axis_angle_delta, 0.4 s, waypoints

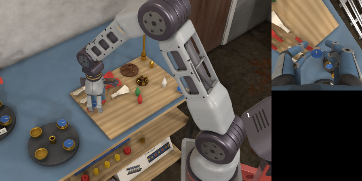R 733 -225 913, 0 -1 -100, -4 100 -1, 45, tips 18 -31 147, 18 31 147, -18 25 149, -18 -24 149. Camera 484 620 1906, 8 -68 -73, -99 -12 0

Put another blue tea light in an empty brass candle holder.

position: 9.4 4.7 -0.9; rotation: 0.02 -0.01 1.00 14.1; gripper: 4.5; thumb: 0.0 0.0 0.0; index: 0.0 0.0 0.0; middle: 0.0 -0.4 0.0; ring: 0.0 0.4 -0.1
